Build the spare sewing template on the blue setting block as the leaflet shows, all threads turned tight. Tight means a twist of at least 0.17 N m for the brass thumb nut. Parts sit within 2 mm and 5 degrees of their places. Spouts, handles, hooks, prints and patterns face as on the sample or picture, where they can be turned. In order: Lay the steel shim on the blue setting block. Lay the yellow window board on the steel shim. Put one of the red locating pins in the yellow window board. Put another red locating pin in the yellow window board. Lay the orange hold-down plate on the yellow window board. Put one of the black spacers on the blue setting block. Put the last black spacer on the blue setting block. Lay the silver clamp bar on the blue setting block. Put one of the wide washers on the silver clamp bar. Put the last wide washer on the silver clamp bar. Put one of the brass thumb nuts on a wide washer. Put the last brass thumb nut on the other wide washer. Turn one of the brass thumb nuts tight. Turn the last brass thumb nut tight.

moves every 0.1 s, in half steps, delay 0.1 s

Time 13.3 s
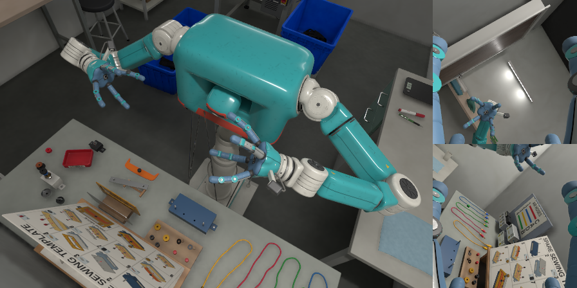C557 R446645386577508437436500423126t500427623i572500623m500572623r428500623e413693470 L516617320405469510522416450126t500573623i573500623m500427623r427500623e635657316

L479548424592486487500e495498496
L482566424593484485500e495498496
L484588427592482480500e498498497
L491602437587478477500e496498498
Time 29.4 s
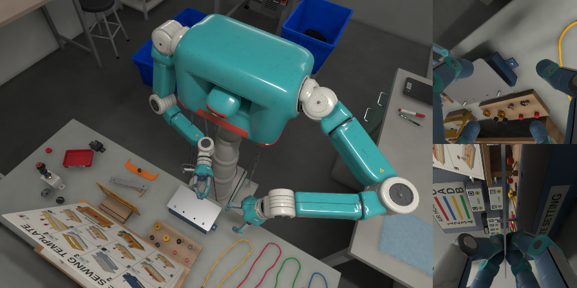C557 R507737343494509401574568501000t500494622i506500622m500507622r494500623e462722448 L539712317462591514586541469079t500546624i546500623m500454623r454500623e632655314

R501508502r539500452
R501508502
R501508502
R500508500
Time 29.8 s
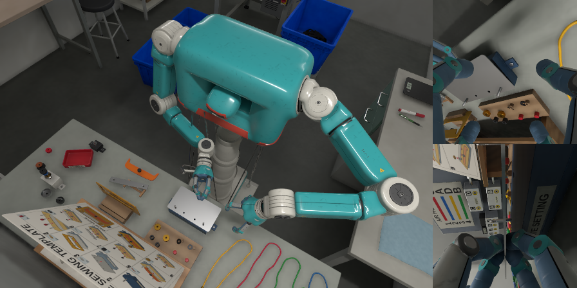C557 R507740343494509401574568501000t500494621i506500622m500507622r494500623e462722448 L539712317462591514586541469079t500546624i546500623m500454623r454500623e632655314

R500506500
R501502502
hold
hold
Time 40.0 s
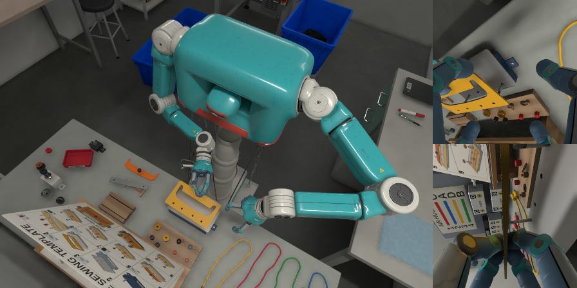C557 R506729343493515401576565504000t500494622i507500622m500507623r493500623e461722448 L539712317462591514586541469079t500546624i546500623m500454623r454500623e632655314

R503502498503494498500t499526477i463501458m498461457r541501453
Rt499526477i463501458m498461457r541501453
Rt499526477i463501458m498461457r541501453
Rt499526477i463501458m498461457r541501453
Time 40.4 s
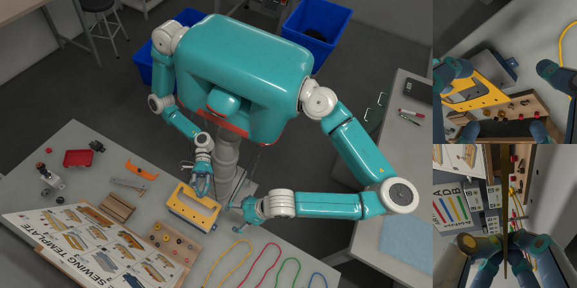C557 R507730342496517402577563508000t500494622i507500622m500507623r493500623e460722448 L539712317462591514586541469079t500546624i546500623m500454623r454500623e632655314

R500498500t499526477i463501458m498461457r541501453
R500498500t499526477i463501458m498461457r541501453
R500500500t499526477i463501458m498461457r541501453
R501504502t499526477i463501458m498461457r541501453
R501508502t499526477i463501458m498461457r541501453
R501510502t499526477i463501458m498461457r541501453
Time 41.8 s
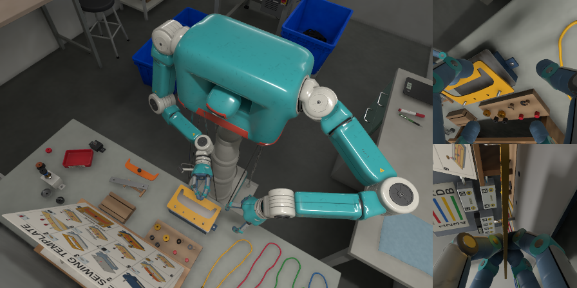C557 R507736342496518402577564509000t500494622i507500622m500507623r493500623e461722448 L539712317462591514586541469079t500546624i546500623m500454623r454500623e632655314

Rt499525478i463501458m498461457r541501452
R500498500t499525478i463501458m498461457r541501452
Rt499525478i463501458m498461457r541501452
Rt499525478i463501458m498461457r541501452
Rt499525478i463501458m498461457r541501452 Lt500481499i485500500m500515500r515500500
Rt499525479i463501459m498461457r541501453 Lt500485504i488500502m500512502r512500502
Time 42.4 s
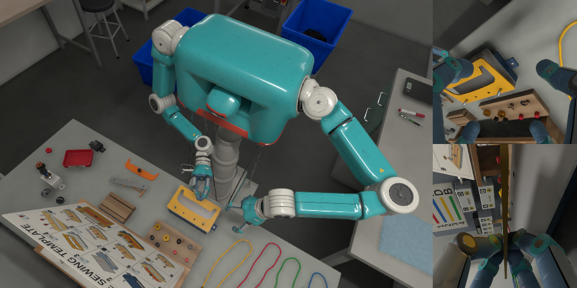C557 R507737342496518402577564509000t500494621i507500622m500507623r493500623e461722448 L539712317462591514586541469078t500546624i546500623m500454623r454500623e632655314

Rt499525479i463501459m498461457r541501453 Lt500477499i488500502m500512502r512500502
Rt499525479i463501459m498461457r541501453 Lt500470489i488500500m500512500r512500500
Rt499525479i463501459m498461457r541501452 Lt500466481i486500499m500514499r514500499
Rt499525479i463501459m498461457r541501452 Lt500472481i486500498m500514498r514500498
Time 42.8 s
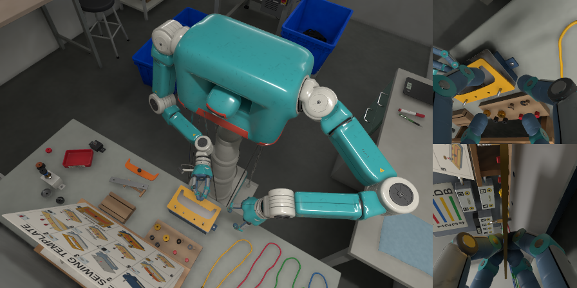C557 R507737342496518402577564509000t500494621i507500622m500507623r493500623e461722448 L539712317462591514586541469030t500513619i530500625m500470625r470500625e632655314

Rt499525479i463501459m498461457r541501452 Lt500478483
Rt499525479i463501459m498461457r541501452 Lt500482484
Rt499525479i463501459m498461457r541501452 Lt500484484
Rt499525479i463501459m498461457r541501452 Lt500491485
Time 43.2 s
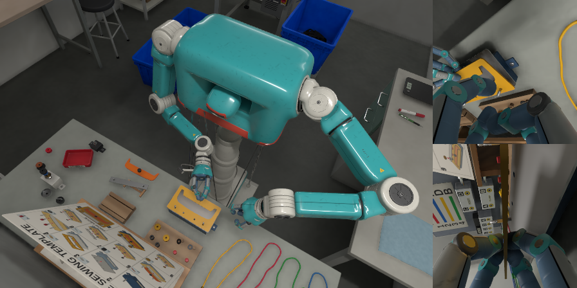C557 R507737342496518402577564509000t500494621i507500622m500507623r493500623e461722448 L539712317462591514586541469000t500483597i519500623m500481623r481500623e632655314

Rt499525479i463501459m498461457r541501452 Li499500500m500501500
Rt499525479i463501459m498461457r541501452
Rt499525479i463502459m498461457r541501452
R500496500504500499500t499514491i477501483m498475482r526501480 L500498500500498500500t500500499
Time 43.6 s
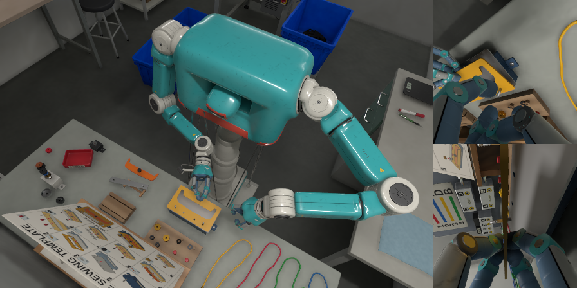C557 R507737342496518402577564509000t500494621i507500622m500507623r493500623e461722448 L539712317462591514586541469000t500477585i518500623m500482623r481500623e632655314

R500496500512500499500t500501500i499500500m500499500r501500500 L496500498500494500500
R500496500520498498500t500499500i501500500m500501500r499500500 L492502496500494500500
R500496500530498498500t500498500i502500500m500503500r498500500 L492502496497494500500t500500501
R502496499533496498500t500497499i503500499m500503499r497500499 L492502496497492500500
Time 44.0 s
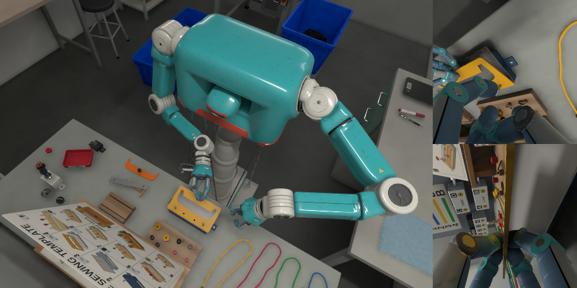C557 R507737342497529404577561516005t500491623i510500623m500510624r491500624e460722446 L538712316461591512587541472000t500477584i518500623m500482623r481500623e631656314

R502498499532496499500t500497499m500503499r497500499 L490502497500492500500
R502500503524498500500t500497499i502500499 L488504494500490500500
R503500508514498499500t500499500m500502500r497500500 L487504492497488500500
R503498510507498500500t500501500m500501500r499500500 L487504492496486501500
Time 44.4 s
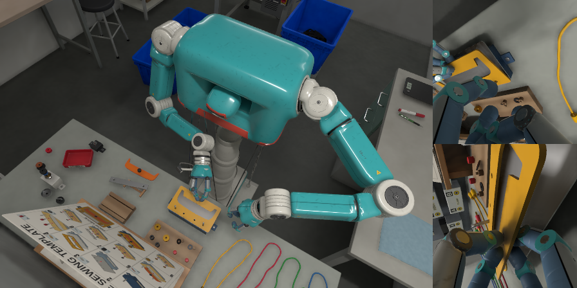C557 R507738342499548412577556530011t500488621i513500622m500513623r489500623e458721441 L536714315461592508589540478000t500477585i518500623m500482623r481500623e629658313

R501500512 L484506492498486501500
R501500512 L484506492498486501500
R501500512 L486506491497486500500
R503500510 L486506491497486500500
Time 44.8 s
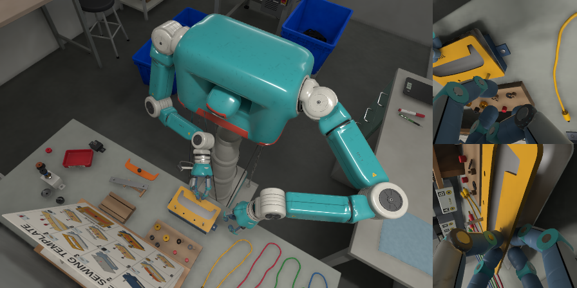C557 R507738345500550413577555532011t500489621i513500622m500513623r488500623e458721442 L532715313459591503590540487000t500477585i518500623m500482623r481500623e626660312

R501502509 L484506492497486502500
R501504509 L484506492497486502500e486504495
R500506507i499500500 L486506491498486501500e486504495
R501506504 L483504490498488501500
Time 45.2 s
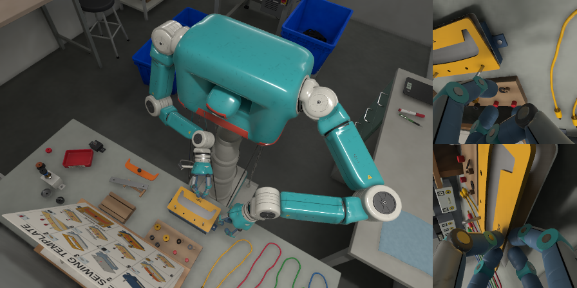C557 R507739346500550413577555531011t500489621i513500622m500513623r488500623e458721444 L529717310459591496591541496000t500477585i518500623m500482623r481500623e623662311

R501506504 L484506492498488501500
R501506504 L486506491497486502500
R500506507 L484506492497486502500
R501500509500502497500 L484506492498486504500
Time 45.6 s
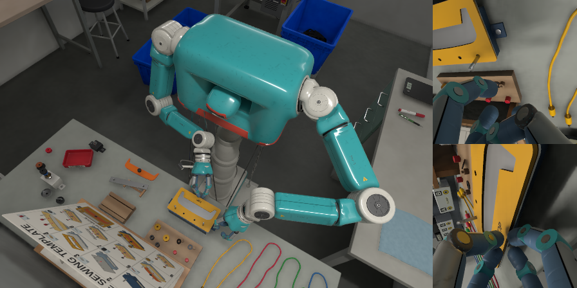C557 R507741347500550413577555531011t500489621i512500622m500513623r488500623e458721445 L526719308458590491591542504000t500477585i518500623m500482623r481500623e619665311

R500494510501504494500t500499501i501500500m500501500r498500500 L484506492500486503500
R498482514503506488500t500498501 L486504491498486501500
R492470520506512478500t500497501 L486504491497486502500
R484466522509516471500i501500501 L484506492498486504500
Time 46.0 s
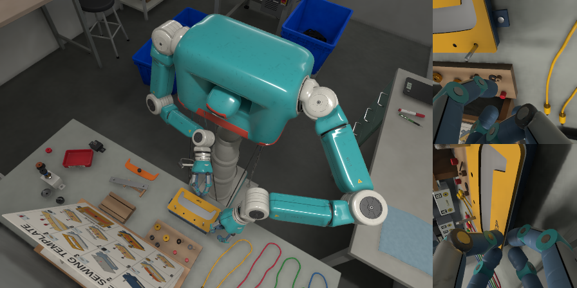C557 R507739350500551414582549530013t500488622i513500622m500514623r486500623e459722448 L522720306458590486589544513000t500477585i518500623m500482623r481500623e616668311

R476474522509518469500i501500501 L484506492498486504500
R468484521508520470500 L484506492497488502500
R458492521508520470500 L486506491497488502500
R454496521510520470500 L486506491498486504500
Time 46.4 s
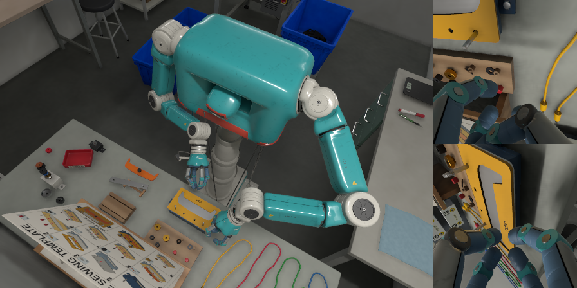C557 R501735354501557418594527519015t500486623i514500623m500514623r486500623e458722455 L518722303457588480586546521000t500477585i518500623m500482623r481500623e613671311

R455498520510522470500 L484506492498486504500
R457498519509522471500 L484506492498486504500
R455498520509522471500 L484506492498486504500
R454498521509522471500 L483506490498488504500
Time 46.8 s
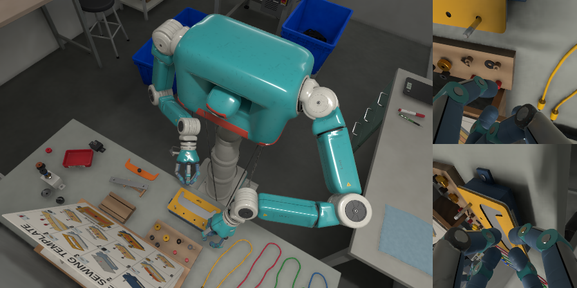C557 R491735359501563422600504505015t500486623i514500623m500514623r486500623e457721462 L515724301457587474582549529000t500477585i518500623m500482623r481500623e610675312

R455498520509524471500 L483506490498488504500
R455498520509524471500 L486506491499486506500
R455498520510524473500 L486506491497486507500
R455498520510524473500 L486504491496486505500
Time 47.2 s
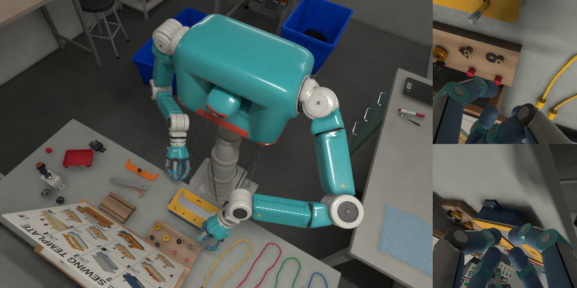C557 R482735363502568426598483487015t500486623i514500623m500514623r486500623e457721467 L512726299457585469577552537000t500477585i518500623m500482623r481500623e607679313

R455498520510526473500 L484504492498488504500
R455498520510526473500e510498520 L484506492499488506500
R455498520508526474500e511498519 L484506492497488507500
R456498522510526476500e508498514 L486506491497486507500
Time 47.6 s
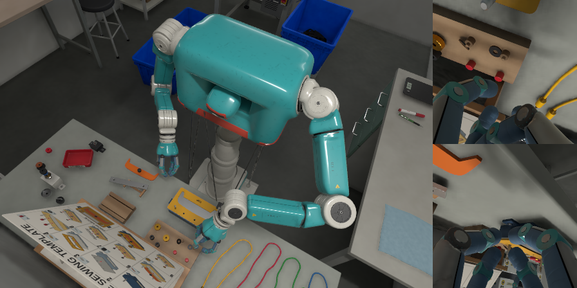C557 R472735367503573431588466467015t500486623i514500623m500514623r486500623e458720472 L508728296457583464571556543000t500477585i518500623m500482623r481500623e603682314

R455498520510526476500e505500511 L486506491499486506500
R455498520510526476500 L486508491498488504500
R457498519510526476500 L485508493496488505500
R455498520511528477500 L487510492497488507500
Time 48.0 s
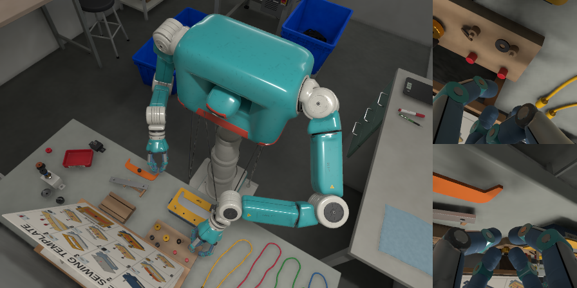C557 R462735372503577436572454448015t500486623i514500623m500514623r486500623e459720473 L505730294457580458564559548000t500477585i518500623m500482623r481500623e600685316

R455498520511528477500 L490510493497488507500
R455498520511528477500 L490510493497488507500
R455500520511530477500 L488510494499488506500
R457500519509530479500e511504492 L490510493499488506500
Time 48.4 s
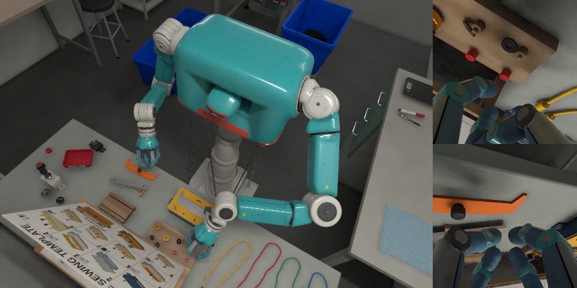C557 R452735376504581442551448431015t500486623i514500623m500514623r486500623e459720473 L502732292457578453557563553000t500477585i518500623m500482623r481500623e597689318

R460502517510530480500 L494510495499490506500
R467508512510530480500 L496508495499492506500
R476516500510530480500 L495506496498494504500
R485520493510526483500 L496506498498494504500
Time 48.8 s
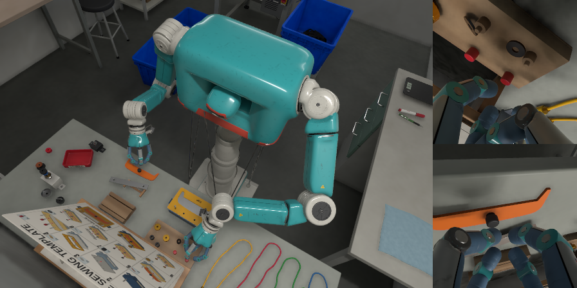C557 R444737379504585447525448419015t500486623i514500623m500514623r486500623e462721470 L501735291458576450550565557000t500477585i518500623m500482623r481500623e595692320

R494518492508520487500 L498506497498494504500
R501514494504514492500 L500504497
hold
hold
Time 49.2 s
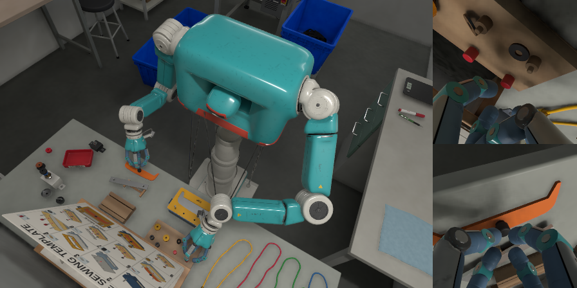C557 R443741377505587450509450414015t500486623i514500623m500514623r486500623e464722467 L500736290458574448547567557000t500477585i518500623m500482623r481500623e595693321

hold
L494504499
L491510494501498502500
R500498500 L490514493
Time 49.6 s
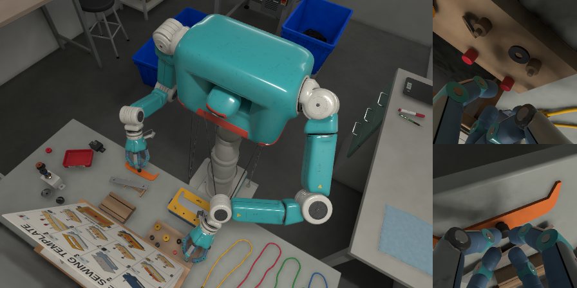C557 R443741377505587450509450414015t500486623i514500623m500514623r486500623e464722467 L499738289458574448547567558000t500477585i518500623m500482623r481500623e594693321

L493514493
L494514495
L495510496e492496499
L498504497
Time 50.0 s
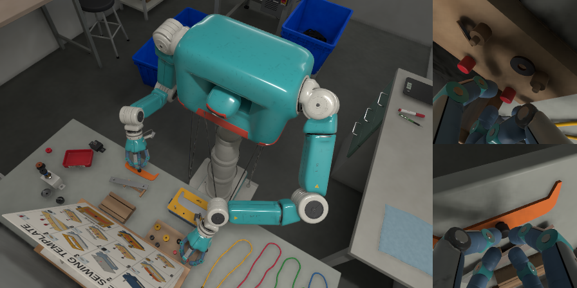C557 R443741377505587450510450414015t500486623i514500623m500514623r486500623e464722467 L497741288458574448546567558000t500477585i518500623m500482623r481500623e592694322

hold
L501500502502500499500
L501498502
hold
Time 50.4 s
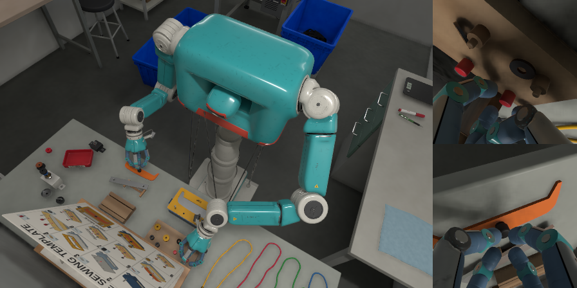C557 R443741377505587450510450414015t500486623i514500623m500514623r486500623e464722467 L497741288458575448547566559000t500477585i518500623m500482623r481500623e591693322

Li492500500r509500500
Li483500492r517500493
Li482500491r518500491
Li483500489r517500489
Li483500489r517500489
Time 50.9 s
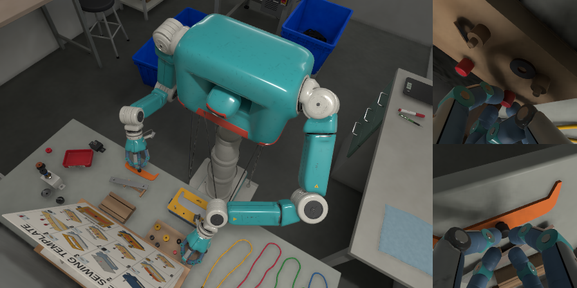C557 R443741377505587450510450414015t500486623i514500623m500514623r486500623e464722467 L497741288458575448547566559000t500477585i510500621m500482623r489500621e591693321

hold
hold
Lr517500489
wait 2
L502486503
L503472508
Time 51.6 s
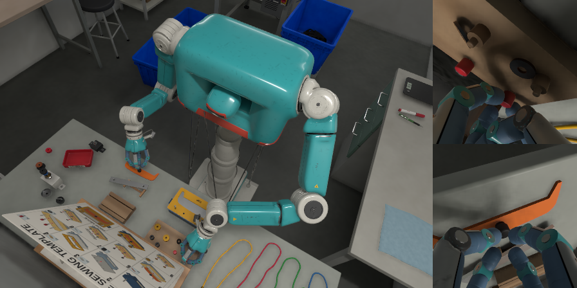C557 R443741377505587450510450414015t500486623i514500623m500514623r486500623e464722467 L497741288458575448547566559000t500477585i510500621m500482623r490500621e592693321

L503454515500498500500
L506444528502492499500
L508456556503482498500
L508476583506472498500
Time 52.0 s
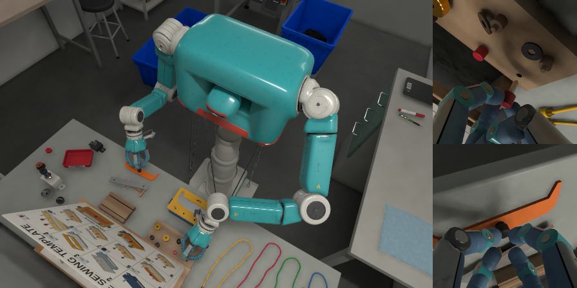C557 R443741377505587450510450414015t500486623i514500623m500514623r486500623e464722467 L499732292461575447544566561000t500477585i510500621m500482623r490500621e591693321

L508488596506466498500e462532530
L509490597505466496500
L507490589505468496500
L508494579503470498500
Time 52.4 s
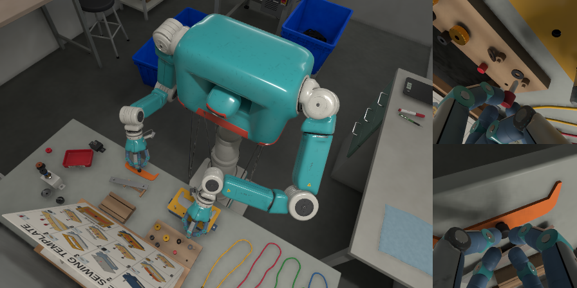C557 R443741377505587450509450414015t500486623i514500623m500514623r486500623e464722467 L501730312475578443530562572000t500477585i510500621m500482623r490500621e583700328

L506506552500476497500
L503514525500484497500
L502512506
hold
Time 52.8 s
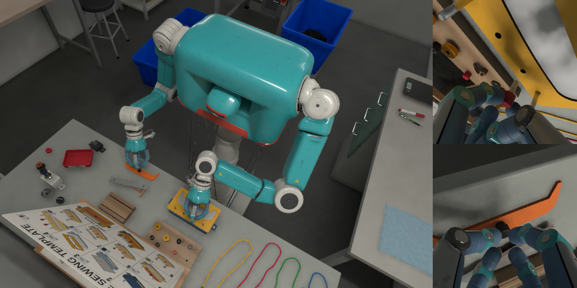C557 R443741377505587450510450414015t500486623i514500623m500514623r486500623e464722467 L502732321485579441519561577000t500477585i510500621m500482623r490500621e578703334

hold
hold
L500500500
L501504502498500501500
L501506502496500501500
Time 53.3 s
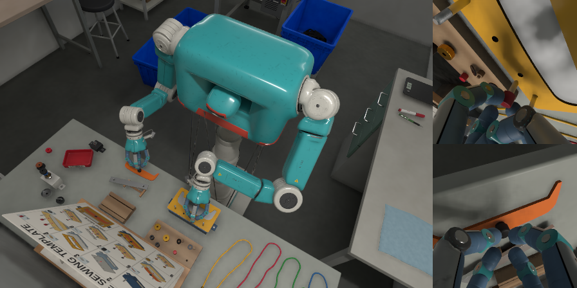C557 R443741377505587450510450414015t500486623i514500623m500514623r486500623e464722467 L502732321485579441519561577000t500477586i510500621m500482623r490500621e578704334

L501504502494500502500
L501506502
L501508502
L501508502
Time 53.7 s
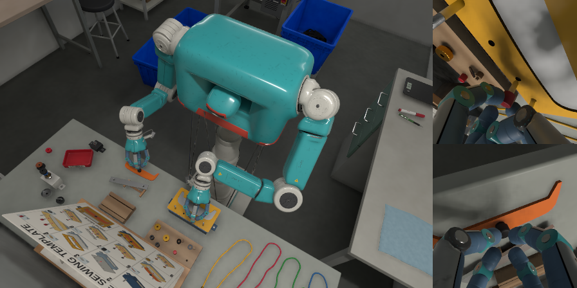C557 R443741377505587450510450414015t500486623i514500623m500514623r486500623e464722467 L502734321485577439518563575000t500477585i510500621m500482623r490500621e579704335

L501508502
L501510502
L500510500
L500510500
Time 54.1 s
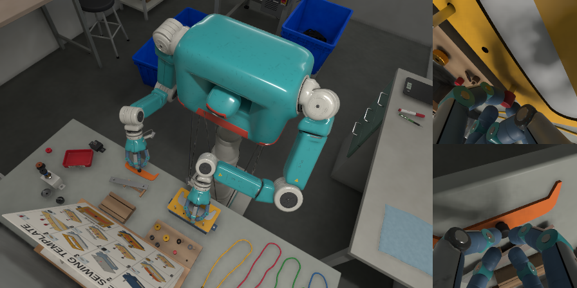C557 R443741377505587450510450414015t500486623i514500623m500514623r486500623e464722467 L502737321485577438518564575000t500477585i510500620m500482623r490500621e579705335

L501512502
L501512502
hold
hold
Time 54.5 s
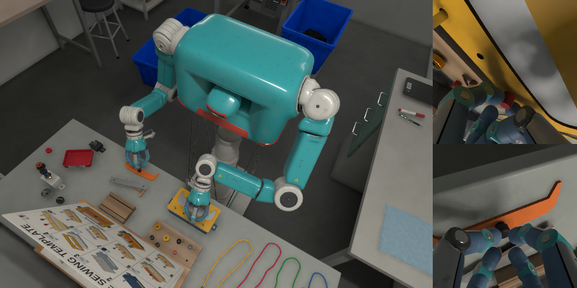C557 R443741377505587450510450414015t500486623i514500623m500514623r486500623e464722467 L502738321485577438518564575000t500477585i510500620m500482623r490500621e580705336

hold
L501500502
L501498502
hold
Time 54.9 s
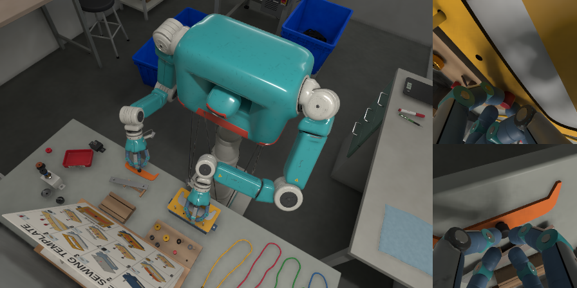C557 R443741377505587450510450414015t500486623i514500623m500514623r486500623e464722467 L502738321485577438518563575000t500477585i510500620m500482623r490500621e580705336

hold
Li508500499r492500499
hold
Li509500499r491500499
L500498500i510500500r490500500
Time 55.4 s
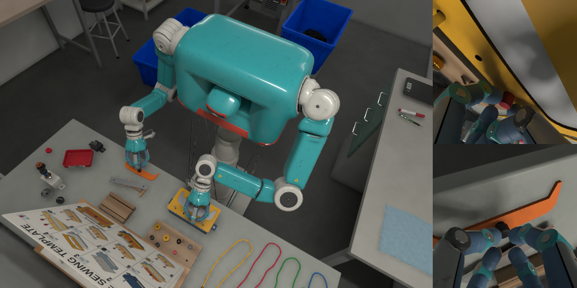C557 R443741377505587450510450414015t500486623i514500623m500514623r486500623e464722467 L502739322485577439518563575000t500477585i515500619m500482623r485500619e580705336

Li504500502r496500502
Li500500503r500500503
Li497500503r503500503
hold
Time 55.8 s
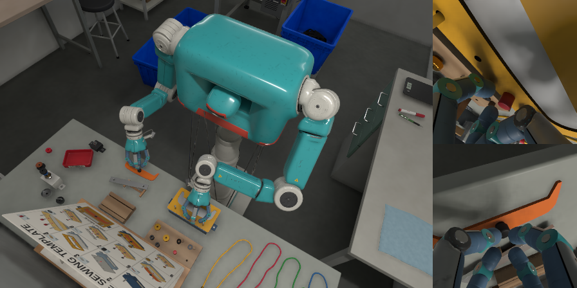C557 R443741377505587450510450414015t500486623i514500623m500514623r486500623e464722467 L502739321485577439518563575000t500477585i520500622m500482623r479500622e580705336

Lr502500501
hold
Lr501500501
Lr501500501
L500496500
L501490502e498494494
